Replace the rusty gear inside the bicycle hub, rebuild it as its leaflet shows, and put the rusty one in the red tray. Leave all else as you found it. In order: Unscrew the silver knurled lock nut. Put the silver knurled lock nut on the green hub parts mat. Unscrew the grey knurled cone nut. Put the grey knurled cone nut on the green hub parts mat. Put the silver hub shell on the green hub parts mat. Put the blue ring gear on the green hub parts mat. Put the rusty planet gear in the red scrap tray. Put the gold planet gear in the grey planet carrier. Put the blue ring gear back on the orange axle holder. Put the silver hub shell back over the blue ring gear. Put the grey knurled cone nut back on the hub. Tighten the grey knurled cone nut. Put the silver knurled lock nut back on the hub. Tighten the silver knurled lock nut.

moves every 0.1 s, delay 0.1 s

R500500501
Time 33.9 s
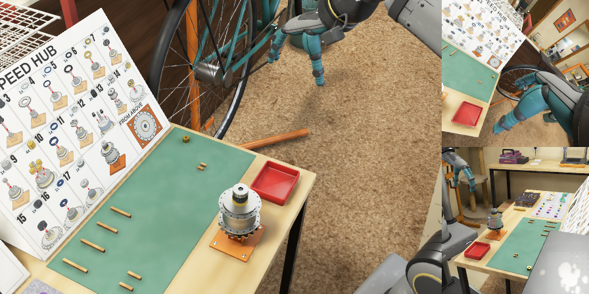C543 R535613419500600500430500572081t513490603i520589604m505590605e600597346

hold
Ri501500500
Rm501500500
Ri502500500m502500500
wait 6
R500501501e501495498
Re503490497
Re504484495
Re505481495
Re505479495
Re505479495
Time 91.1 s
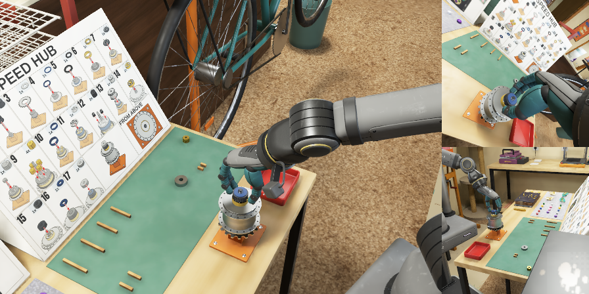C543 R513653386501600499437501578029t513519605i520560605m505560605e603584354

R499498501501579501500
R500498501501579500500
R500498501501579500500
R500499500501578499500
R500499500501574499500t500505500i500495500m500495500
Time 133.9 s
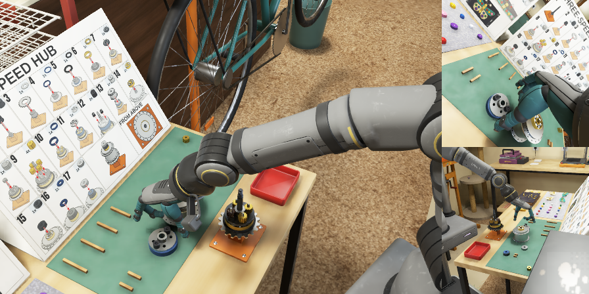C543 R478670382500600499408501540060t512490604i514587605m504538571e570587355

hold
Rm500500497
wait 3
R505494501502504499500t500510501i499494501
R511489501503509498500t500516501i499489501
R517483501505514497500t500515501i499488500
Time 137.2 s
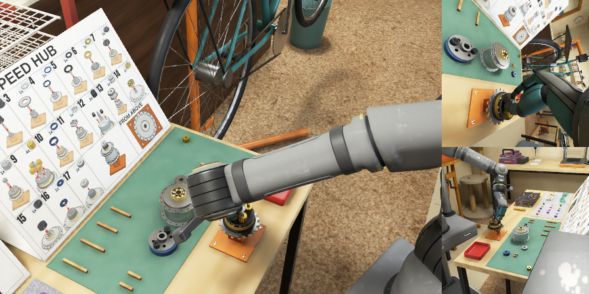C543 R508663385536593511471500596005t513527604i513553605m505537562e573586349

Rt500499500
Rt500501500i499500500
Rt500505499i500496499
Rt501510497i501493497m500500497
Rt501511496i502490496
hold
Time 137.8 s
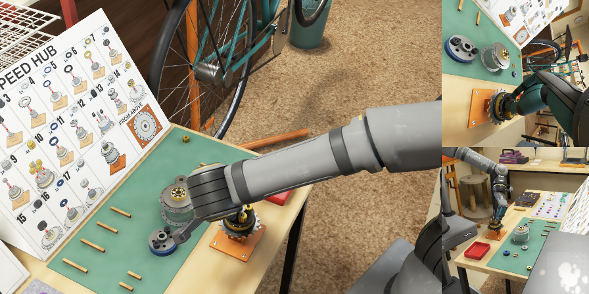C543 R508663385536593511471500596002t513529604i513550605m505537561e573586349

R500497501t501510497i502490497m500500497
R500493501
R500485501m500500497
R500475501m500500497
R500467501
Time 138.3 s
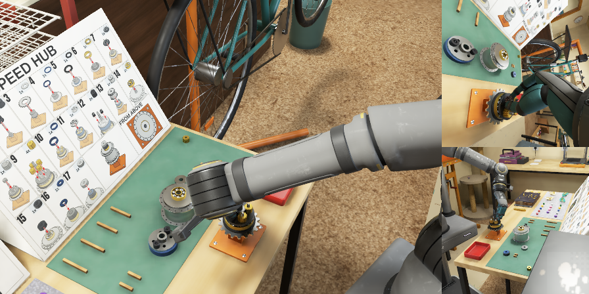C543 R508661385536593511471500596002t513529604i514550605m505537557e574586349

R501462501
R501463501m500500498
R501469500
R500479500
R500489501
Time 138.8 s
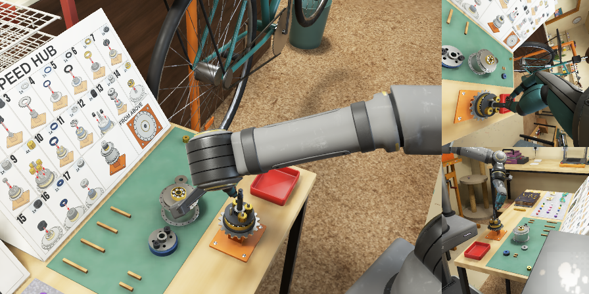C543 R508647385535593511471500596002t513529604i514550605m505537554e578585351

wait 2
R500499501
hold
R501499502
R505500507500498500500
R511501515500496500500
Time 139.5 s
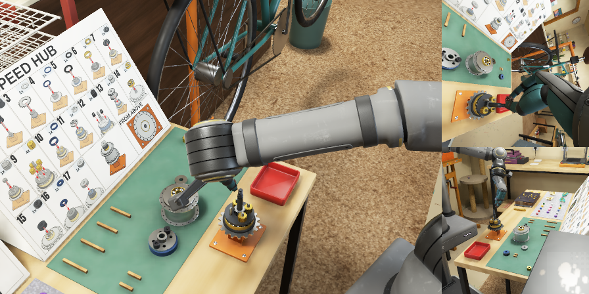C543 R508645385536593511471500596002t513529604i514550605m505537554e579585352

R519504528500492500500
R527509539500489500500
R532519546500486500500
R533529548500485500500
R532540546500484500500e531502518
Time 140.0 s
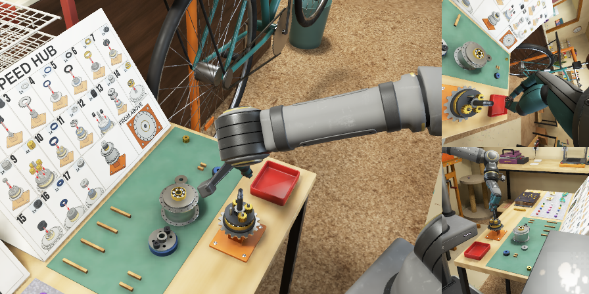C543 R517649398534593516458500591002t513529604i514550605m505537554e591583358

R530546543500483500500
R528548538500484500500
R525545534500485500500
R521537528500488500500t502510497m500501499
R515527521499491500500
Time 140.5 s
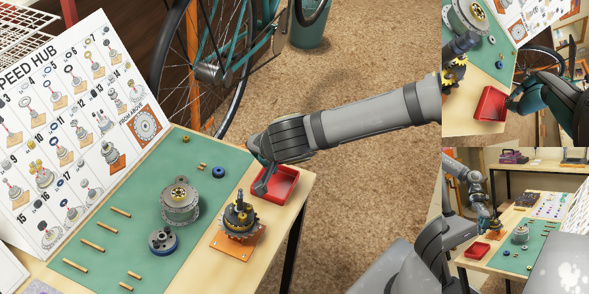C543 R529667414530593523439500580002t513529604i514550605m505537554e597584362

R509516513499494500500
hold
hold
hold
hold
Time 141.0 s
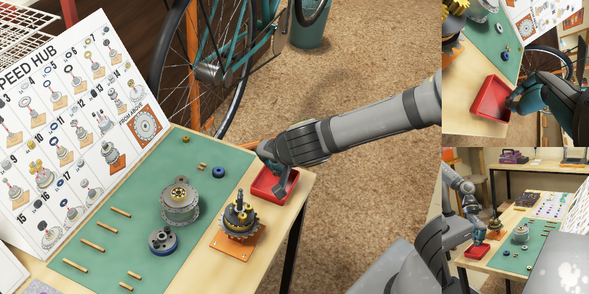C543 R532672418528593524434500575002t513529604i514550605m505538553e597584361

hold
R500508501
R500517501
R500522501
R500520501t501508498i500493498
R501513501t500503499i500498499
R501507501t500499500i500501500
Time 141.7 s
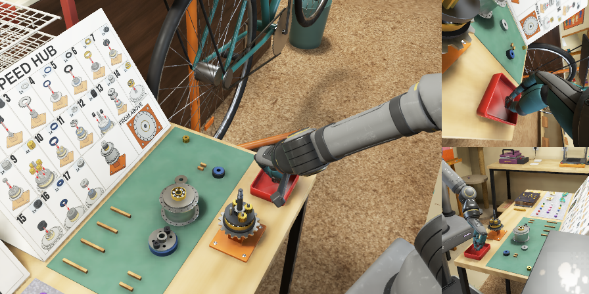C543 R532679418529593524434501575002t513529604i513550605m505538553e590584360

Rt500498500
R500501500t500498500i500501500
Rt500498500i500502500
Rt500497500i500503500
R500500501t500497500m500500501
